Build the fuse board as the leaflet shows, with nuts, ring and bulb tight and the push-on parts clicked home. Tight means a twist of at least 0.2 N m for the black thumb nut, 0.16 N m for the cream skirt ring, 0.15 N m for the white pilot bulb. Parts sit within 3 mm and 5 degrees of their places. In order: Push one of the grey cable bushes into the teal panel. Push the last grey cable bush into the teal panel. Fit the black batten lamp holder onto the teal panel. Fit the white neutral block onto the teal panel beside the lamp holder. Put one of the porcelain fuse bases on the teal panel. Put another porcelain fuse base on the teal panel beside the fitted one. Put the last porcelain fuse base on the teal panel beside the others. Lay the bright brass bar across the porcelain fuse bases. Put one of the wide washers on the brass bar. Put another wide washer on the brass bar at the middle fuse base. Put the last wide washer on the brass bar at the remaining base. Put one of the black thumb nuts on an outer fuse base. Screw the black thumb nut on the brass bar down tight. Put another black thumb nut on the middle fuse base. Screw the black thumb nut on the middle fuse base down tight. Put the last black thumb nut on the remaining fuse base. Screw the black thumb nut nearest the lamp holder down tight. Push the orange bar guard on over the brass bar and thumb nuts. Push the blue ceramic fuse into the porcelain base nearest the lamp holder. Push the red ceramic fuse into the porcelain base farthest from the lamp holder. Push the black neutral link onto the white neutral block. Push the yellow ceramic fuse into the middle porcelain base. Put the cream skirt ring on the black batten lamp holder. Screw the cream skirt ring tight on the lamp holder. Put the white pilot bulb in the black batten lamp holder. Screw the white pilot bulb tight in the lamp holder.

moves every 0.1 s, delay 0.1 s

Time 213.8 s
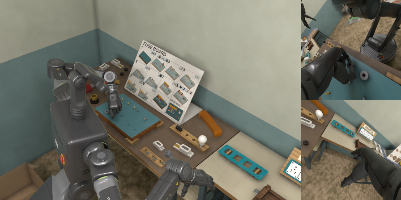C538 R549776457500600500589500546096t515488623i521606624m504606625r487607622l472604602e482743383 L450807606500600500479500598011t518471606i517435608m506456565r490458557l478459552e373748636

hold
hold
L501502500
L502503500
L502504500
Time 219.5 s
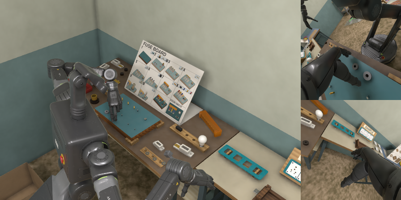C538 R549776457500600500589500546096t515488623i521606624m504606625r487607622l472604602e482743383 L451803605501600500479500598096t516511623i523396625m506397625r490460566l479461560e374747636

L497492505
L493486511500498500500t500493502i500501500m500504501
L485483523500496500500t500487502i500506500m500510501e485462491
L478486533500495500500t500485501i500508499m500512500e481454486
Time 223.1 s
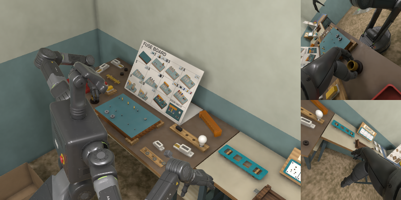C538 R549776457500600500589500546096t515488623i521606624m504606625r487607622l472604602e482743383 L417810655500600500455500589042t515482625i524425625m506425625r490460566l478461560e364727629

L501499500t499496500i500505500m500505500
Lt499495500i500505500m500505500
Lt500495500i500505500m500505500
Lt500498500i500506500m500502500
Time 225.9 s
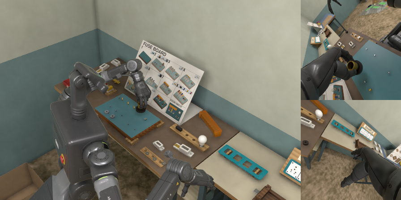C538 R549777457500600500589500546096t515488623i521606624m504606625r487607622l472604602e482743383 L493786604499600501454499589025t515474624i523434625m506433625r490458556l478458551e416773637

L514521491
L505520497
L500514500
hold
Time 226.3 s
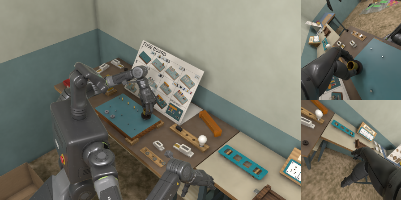C538 R549777457500600500589500546096t515488623i521606624m504606625r487607622l472604602e482743383 L498794600499600501454499589025t515474624i523434625m506433625r490458556l478458551e422778634

hold
hold
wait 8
L498499500
Lt502472490i499514496r500499500
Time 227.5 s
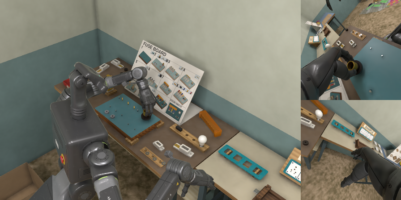C538 R549777457500600500589500546096t515488623i521606624m504606625r487607622l472604602e482743383 L498795600500600501454499589025t515474624i523434625m506433625r490458556l478458551e421778634

hold
hold
L500500501
L499501500
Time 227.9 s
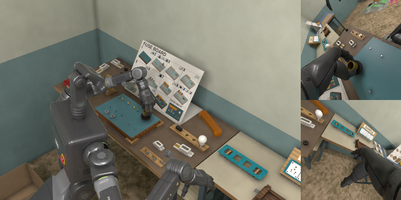C538 R549777457500600500589500546096t515488623i521606624m504606625r487607622l472604602e482743383 L498795600500600501454499589025t514474624i525435625m506433625r490457556l478458551e421778634

L498503499
L498504499
L498505500
L499505501
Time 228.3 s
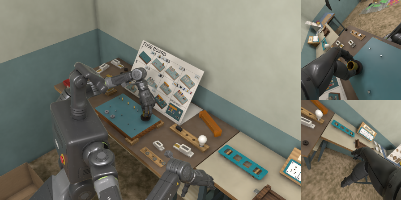C538 R549777457500600500589500546096t515488623i521606624m504606625r487607622l472604602e482743383 L497797600500600501454499589025t514474624i525435625m506433625r490457556l478458551e420779634

L500504501
L500504500
L500505500
L499506500t504471490i497513496
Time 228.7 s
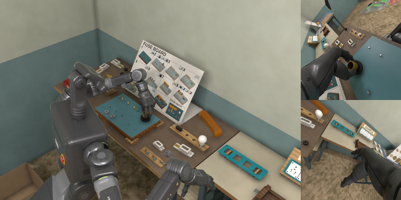C538 R549776457500600500589500546096t515488623i521606624m504606625r487607622l472604602e482743383 L497799600500600501454499589025t514474624i525435625m506433625r490457556l478458551e419779633

L499508500
L500509501
L500511501
L500512501
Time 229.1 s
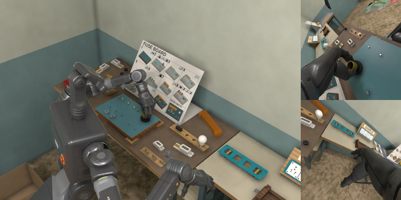C538 R549776457500600500589500546096t515488623i521606624m504606625r487607622l472604602e482743383 L497799600501600501454500589025t514474624i524435625m506433625r490457556l478458551e419780633

L499513501
L500512501
hold
hold
L501507501
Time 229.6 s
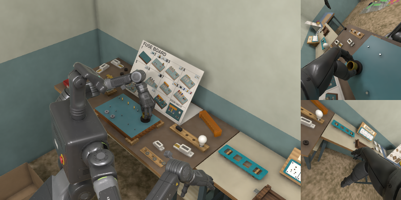C538 R549776456500600500589500546096t515488623i521606624m504606625r487607622l472604602e482743383 L497800600501600501454500589025t514474624i524436625m506434624r490457556l478458551e419780633

L500503501
L500500501
L501498501
L501498501
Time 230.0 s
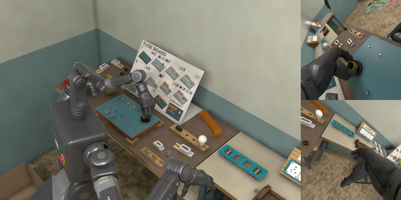C538 R549777457500600500589500546096t515488623i521606624m504606625r487607622l472604602e482743383 L497800600500600501454500589025t514474624i524435625m506434625r490457556l478458551e419780633

hold
hold
L500498500
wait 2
Lt501485496i499507498m500507498
L501498500500501500500t499500500i500501500m500501500
Lt500501500i500499500m500499500
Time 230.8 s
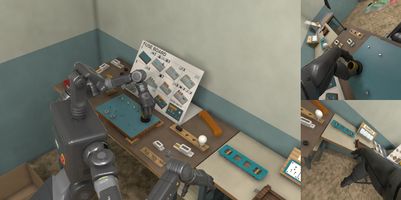C538 R549776457500600500589500546096t515488623i521606624m504606625r487607622l472604602e482743383 L497800600500600500454500589026t514475624i524435625m506433625r490457556l478458551e419780633

L500498501500499500500t500501500i500498500m500498500
Lt500501500i500498500m500498500
Lt500501500i500497500m500497500
Lt500507500i500492500m500492500r500500503l500502503
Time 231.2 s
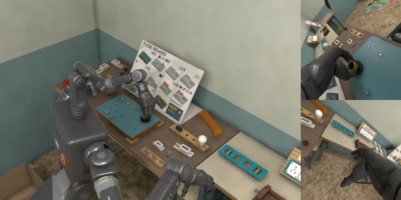C538 R549776457500600500589500546096t515488623i521606624m504606625r487607622l472604602e482743383 L497799600500600500454500589031t515478625i524433625m506431625r490457556l478458551e419780633

Lt500508500i500490500m500491500r500501504l500501503
Lt500506500m500494500r500503504l501502506
Lr500502505l501500503
Rr500499500 Lr500500504l500500503
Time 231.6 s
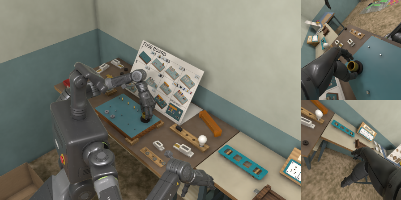C538 R549777457500600500589500546096t515488623i521606624m504606625r487607622l472604602e482743383 L497799600500600500454499589047t514485625i524423625m506422625r490459560l478460555e419780633

Ri501500500m501500500r500482501l500494503 Lt501500500r500499503l500500502
Ri502500500r501452490l503467506 Lr500500502
Ri502500500m502500500r502438461l507441489 Lr500500502
Rr502458450l507445460 Ll500500501
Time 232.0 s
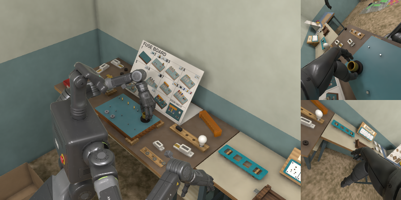C538 R549777457500600500589500546096t515488623i522605624m505606625r488582621l473592607e482743383 L497799600500600500454499589048t515485625i524422625m506422625r490459564l478460558e419780633

Rr501485463l502473456 Lr500500501
Rr501499482l501496471
Ll501501501
R499499502t500502501i500495501m500498500r500500496l501500496 L500499500
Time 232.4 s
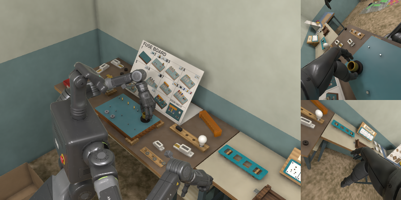C538 R549777457500600500589500546096t515488623i523606624m506606625r490540570l478539564e482743383 L497799600500600500454499589048t515485625i524422625m506422625r490460566l478460559e419780633

R496501510t500507501i500489501m500492500r500500498 L500491500
R492503521500499500500t500511501i501486501m500488500 L499481501
R487506536500498500500t500513501i501488500m500488500 L497475503500497499500
R483507547500497500500t500512500i500489500m500488500 L493474506500493500500
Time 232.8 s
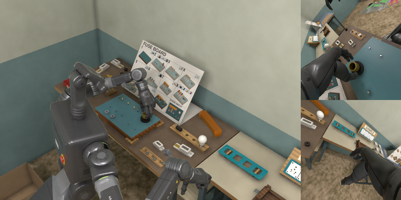C538 R548777461500600500588500547086t515495624i523594626m506598625r490540566l479539560e484743384 L497796600500600500453499588048t515485625i524422625m506422625r490460566l479461560e420779634

R480509553500497500500t500512500i500489500m500488500 L485477514500485500500
R480509554500497500500t500512500i500490500m500488500 L478481521500477500500
R479509555500497500500t500505500i500495500m500495500 L470486527499470500500
R479509555500497500500t500503500i500497500m500495500 L465489530499465500500
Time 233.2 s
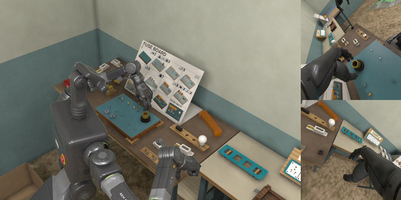C538 R542781478500600500587500550060t515509624i524581626m506585625r490540566l479539560e501744392 L493787604500600501440499580048t515485625i524422625m506422625r490460566l479461560e412774637

R480509555500497500500t500503500i500499500e551504550 L463490532500463500500e427461502
R480509554500497500500e547503556 L464490533500463500500e425444497
R482508550t500507499i500496499m500497499r500500499l500500499e540504557 L467491530500465500500e431425490
R483508546500498500500t500501500i500500499m500499500r500500499l499500500e532506556 L470491526500468500500e443415480
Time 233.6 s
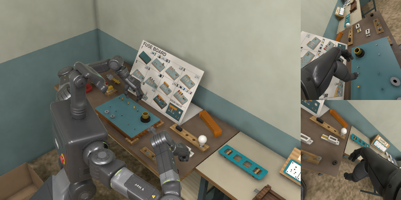C538 R533785504500600500584500554048t515515625i524577626m506578625r490540566l479539560e522746412 L478783619500600500407500536048t515485625i524422625m506422625r490460566l479461560e383758638

R483507545501497500500i500501500r500501500l500500501e526505556 L470491526500469500500e455416472
R482509548501497500500r500500501l500500501e522506562 L468491528500466500500
R481510552500497500500l501500500e519507566 L469491528500466500500
R481510554500497500500e513507566 L473491524500471500500
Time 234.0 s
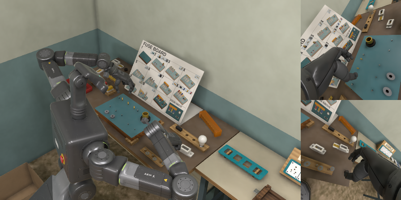C538 R526789524500600500583500556046t515516624i524577625m506577625r490540566l478539560e535748436 L465780630500600500401500490048t515485625i524422625m506422625r490460566l479461560e363725628

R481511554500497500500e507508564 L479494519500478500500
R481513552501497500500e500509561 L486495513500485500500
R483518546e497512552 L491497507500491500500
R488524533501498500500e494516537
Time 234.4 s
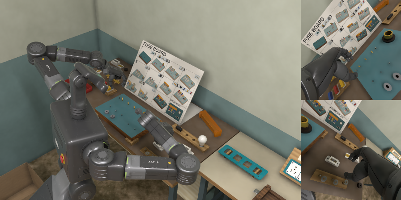C538 R518794547500600499580501560046t515516625i524577625m506577625r490540567l479539560e538751463 L456777639500600500410500457048t515485625i524422625m506422625r490460566l479461560e357713619

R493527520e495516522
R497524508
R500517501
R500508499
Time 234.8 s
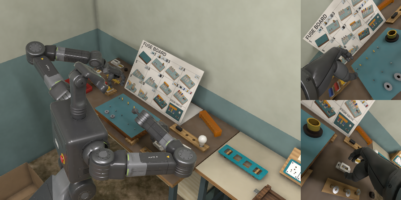C538 R514804557500600500579501561046t515516625i524577625m506577625r490540567l479539560e537757474 L455777639500600499411500455048t515485625i524422625m506422625r490460566l479461560e357713618

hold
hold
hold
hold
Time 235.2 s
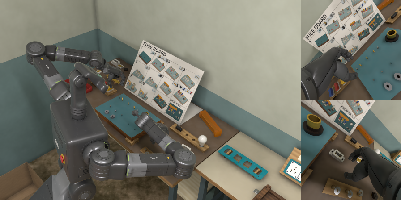C538 R514806557500600500579500561046t515516625i524577625m506577625r490540567l479539560e537758473 L455777639500600500411500455048t515485625i524422625m506422625r490460566l479461560e357712618

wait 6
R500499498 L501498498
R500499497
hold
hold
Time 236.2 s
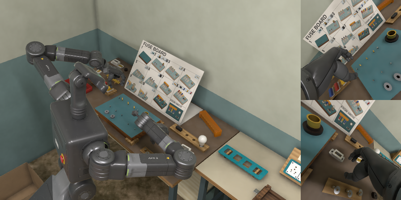C538 R514806557500600500579500561046t515516625i524577625m506577625r490540567l479539560e537758473 L455777639500600500411500455048t515485625i524422625m506422625r490460566l479461560e357713618

hold
R499499509500501500500
R497499519500503500500
R495499528500504500500
R495499532500504499500
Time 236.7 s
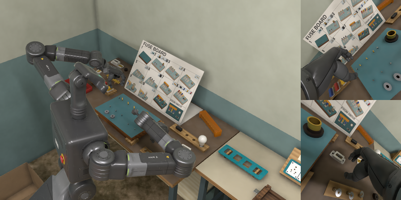C538 R514806560500600500580500560046t515516625i524577625m506577625r490540567l479539560e536759477 L455777639500600500411500455048t515485625i524422625m506422625r490460566l479461560e357713618

R496499527500504499500
R497499518e493497521
R499499507
R500499501
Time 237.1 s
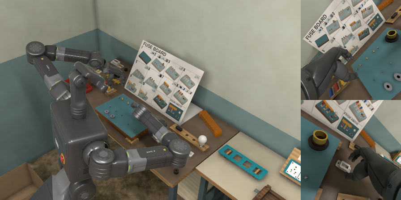C538 R512806571500600499583500556046t515516625i524577625m506577625r490540567l479539560e532759489 L455777639500600500411500455048t515485625i524422625m506422625r490460566l479461560e357713618

R500499499500500500500
hold
hold
hold
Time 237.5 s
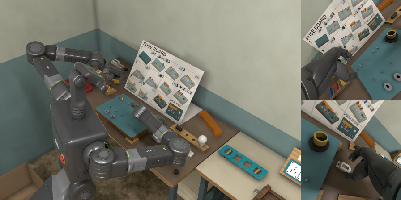C538 R512806572500600499583500556046t515516625i524577625m506577625r490540567l479539560e532758490 L455777639500600500411500455048t515485625i524422625m506422625r490460566l479461560e357712618

hold
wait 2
R500509499500501500500
R500518499501502500500
R500521499
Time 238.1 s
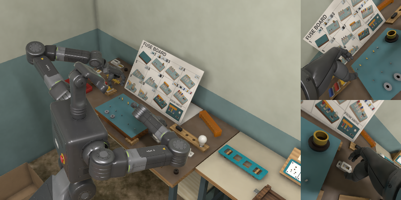C538 R512807572500600499583500555046t515516625i524577625m506577625r490540567l479539560e532759490 L455777639500600500411500455048t515485625i524422625m506422625r490460566l479461560e357712618

R500518499t500503500i500497500m500497500
R501510499500501500500t500505500i500495500m500495500
Rt500505500i500495500m500495500
Rt500505500i500495500m500495500
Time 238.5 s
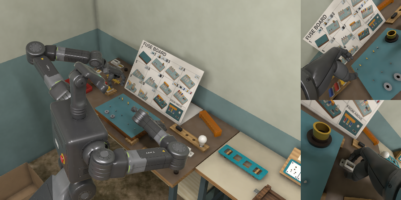C538 R512815572500600500584500554039t515519625i524573625m506573625r490540567l479539560e531764489 L455777639500600500411500455048t515485625i524422625m506422625r490460566l479461560e357713618

Rt500505500i500495500m500495500
R500499499500499500500t500504500i500495500m500495500
Rt500505500i500495500m500495500
Rt500505500i500495500m500495500
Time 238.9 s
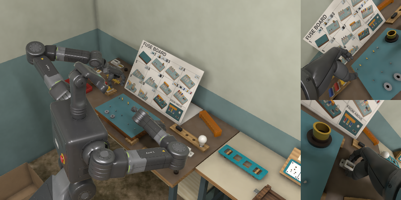C538 R512815572500600500584500554028t515525625i524567625m506567625r490540567l479539560e531764489 L455777639500600500411500455048t515485625i524422625m506422625r490460566l479461560e357712618

Rt499500500i500495500m500499500
Rt500509498i499496499m500496498r500500499l500500499
Rt501520494i498492497m500492496r500500497l500500497
Rt503528490i498489496m500488495
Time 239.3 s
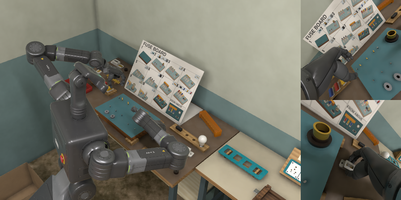C538 R512815572500600500584500554024t515526625i524565626m506565625r490540566l479539559e531764489 L455777639500600500411500455048t515485625i524422625m506422625r490460566l479461560e357712618

R500494499t503526491r500500497l501500497
R500485499t503526491i499487496m499487495r500500497
R500474500r500500497l501501498e502484503
R500465499r500500497l500500498e503479503
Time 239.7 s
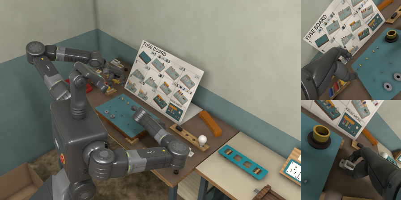C538 R512811572500600500584500554022t515528624i524565625m506565625r490540562l479539556e532763489 L455777639500600500411500455048t515485625i524422625m506422625r490460566l479461560e357713618

R500456499e503476504
R500452499r500501497l500500498e502475504
R500452499e501474505
R500455499e500475505
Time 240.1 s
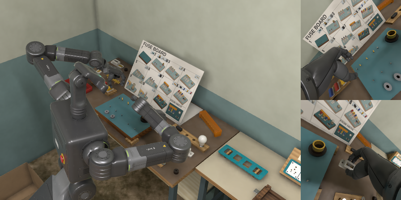C538 R512794572500600500584500554022t515528624i524565625m506565625r491540559l479540553e533753490 L455777639500600500411500455048t515485625i524422625m506422625r490460566l479461560e357713618

R500464499r499501498l500501499e499479504
R500474499e499480502
R499485499e499485502
Rr500502499l500501499
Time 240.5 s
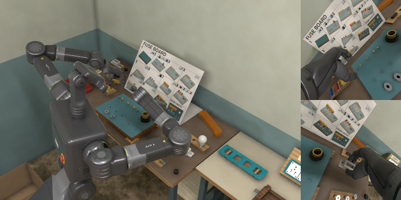C538 R512780572500600500584500554022t515528624i524565625m506565625r490541557l478541552e533744491 L455777639500600500411500455048t515485625i524422625m506422625r490460566l479461560e357712618

R500498499
hold
hold
B501502500
B503509502
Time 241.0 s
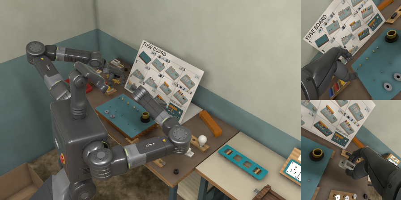C538 R512780572500600500584500554022t515528624i524565625m506565625r490543556l478541551e533742491 L455777639500600500411500455048t515485625i524422625m506422625r490460566l479461560e357712618

B506518503
B509527505
B512535507
L500501502 B514543508
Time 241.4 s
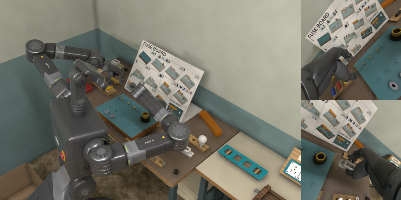C538 R511779579500600500584500555022t515528624i524565625m506565625r490543556l478541551e532742500 L453776646500600500411500454048t515485625i524422625m506422625r490460566l479461560e355712625

B516549508
B518553509
B519555511
B519557511
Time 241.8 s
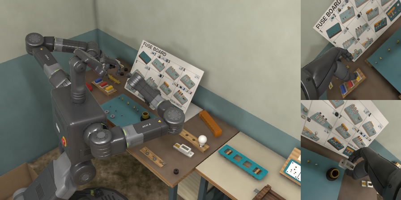C538 R505780604500600500582500557022t515528624i524565625m506565625r490543556l478541551e528742525 L446777669500600500413500452048t515485625i524422625m506422625r490460566l479461560e348712645

B518557510
B518556510
B517552510
B516548509
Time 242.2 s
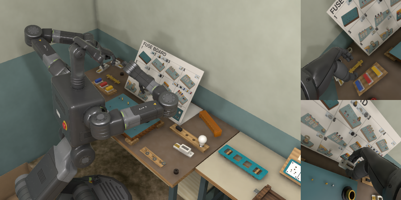C538 R498780633500600500580500560022t515528624i524565625m506565625r490543556l478541551e524742554 L436777696500600499414500449048t515485625i524422625m506422625r490460566l479461560e340712669

B514541507
B512534506
B509526505
B505517503
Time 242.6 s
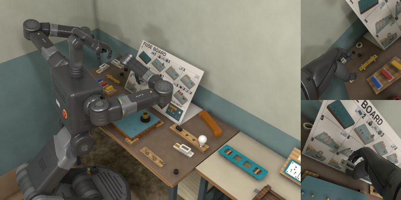C538 R492780655500600500579500562022t515528624i524565625m506565625r490543556l478541551e520743575 L429777716500600499415500447048t515485625i524422625m506422625r490460566l479461560e333712686

B502508501
hold
hold
hold
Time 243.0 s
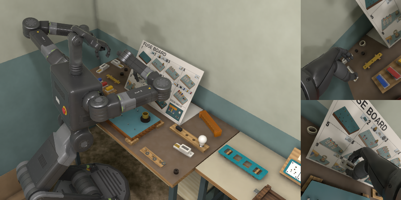C538 R490780659500600500578500562022t515528624i524565625m506565625r490543556l478541551e518743581 L427777721500600500416500446048t515485625i524422625m506422625r490460566l479461560e331712691

hold
hold
hold
hold
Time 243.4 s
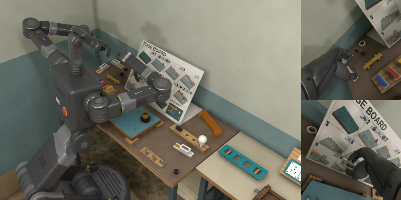C538 R490780659500600500578500562022t515528624i524565625m506565625r490543556l478541551e518742581 L427777720500600500416500446048t515485625i524422625m506422625r490460566l479461560e331712690

hold
hold
hold
R499500494500493500500
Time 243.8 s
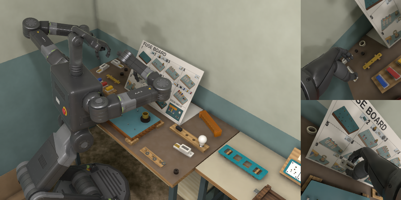C538 R490780659500600500578500562022t515528624i524565625m506565625r490543556l478541551e518742581 L427777720500600500416500446048t515485625i524422625m506422625r490460566l479461560e331712691

R498500487500486500500
R498501479500477500500
R497502474500470500500
R496503469500464500500
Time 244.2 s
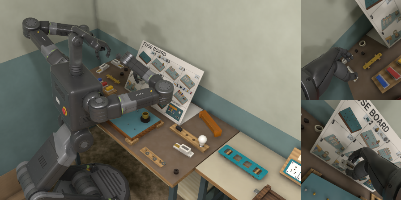C538 R489780655500600500566500575022t515528624i524565625m506565625r490543556l478541551e521744574 L427777721500600500416500446048t515485625i524422625m506422625r490460566l479461560e331712691

R495503468500462501500
R495503467500461501500e509508450
R495503467500461501500
R495502467500461500500
